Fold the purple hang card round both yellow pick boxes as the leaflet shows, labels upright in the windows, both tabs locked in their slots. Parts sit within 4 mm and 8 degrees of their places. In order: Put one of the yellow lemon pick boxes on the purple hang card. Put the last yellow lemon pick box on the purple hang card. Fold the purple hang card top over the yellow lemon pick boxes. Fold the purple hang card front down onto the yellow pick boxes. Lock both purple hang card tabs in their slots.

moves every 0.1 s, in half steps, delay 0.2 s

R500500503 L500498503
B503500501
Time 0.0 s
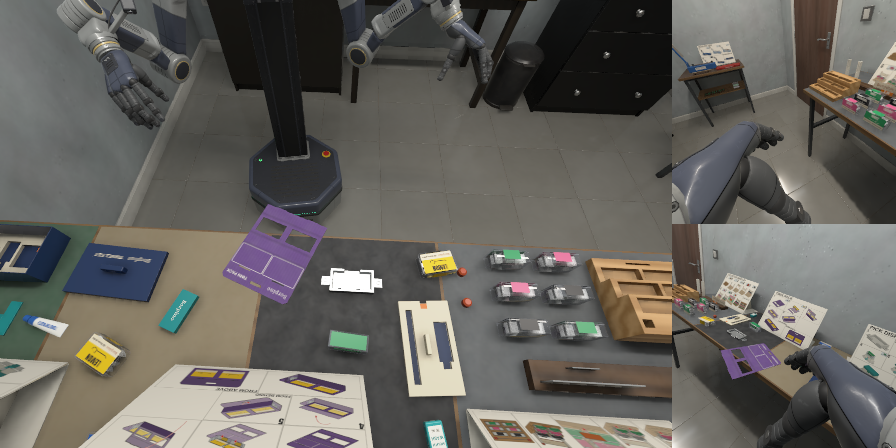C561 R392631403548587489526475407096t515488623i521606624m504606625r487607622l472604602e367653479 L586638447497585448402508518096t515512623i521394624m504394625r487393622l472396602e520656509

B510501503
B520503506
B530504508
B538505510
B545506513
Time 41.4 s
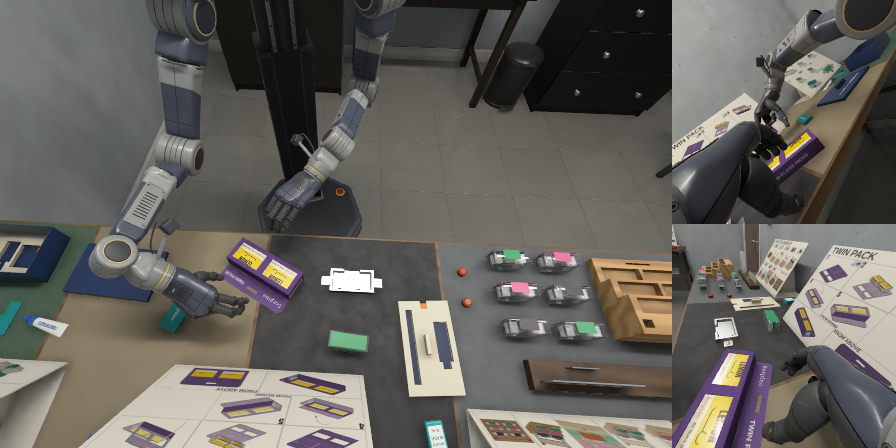C561 R439674304538588530571493430075t514502624i524592626m506592626r490540566l479539560e403646380 L463675352467586462555551566062t515492624i521415625m504415626r487414621l473412609e518659460

hold
hold
hold
hold
hold
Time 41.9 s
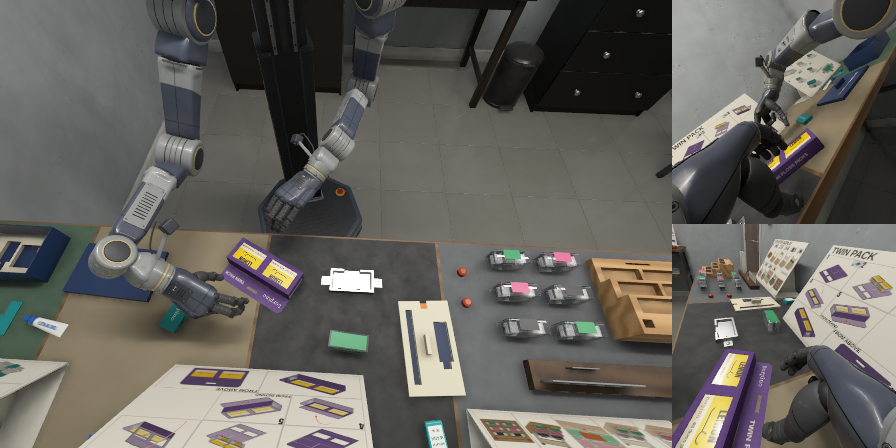C561 R439674304538588530571493430075t514502624i524592626m506592626r490540566l479539560e403646380 L463675352468586461556551566062t515492624i521415625m504415626r487414621l473412609e517659460

hold
hold
hold
hold
hold
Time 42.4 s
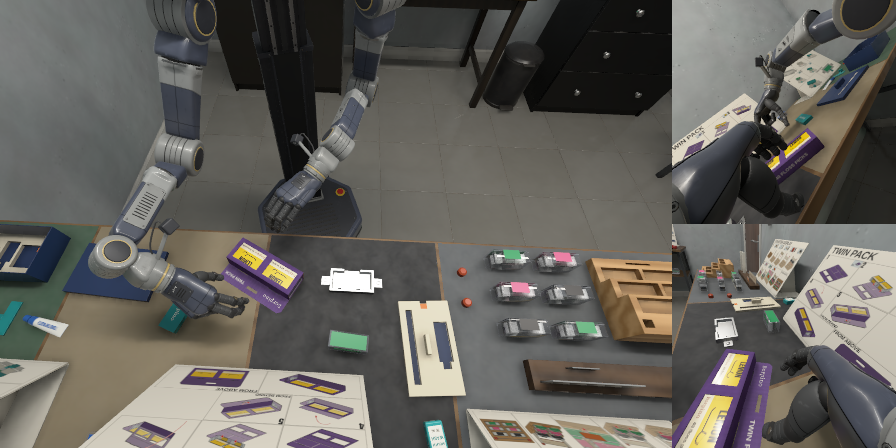C561 R439674304538588530571493430075t514502624i524592626m506592626r490540566l479539560e403646380 L463675352468586461556550566062t515492624i521415625m504415626r487414621l473412609e517659460

done
